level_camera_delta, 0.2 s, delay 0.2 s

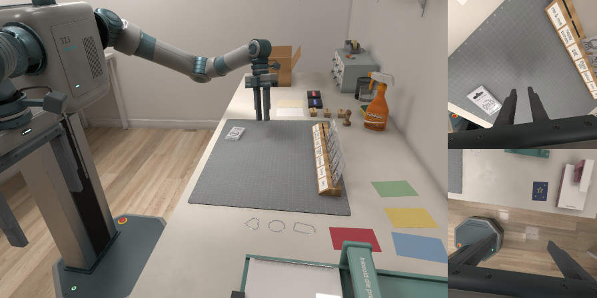R -328 323 402, 0 100 0, -22 0 -98, 128. L 119 476 1082, 1 96 -29, 69 -22 -69, 28. Base. Camera 564, -4 49 87, 100 7 0

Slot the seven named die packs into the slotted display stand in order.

R500500501500500500500 L411539558478463544500 B500500500
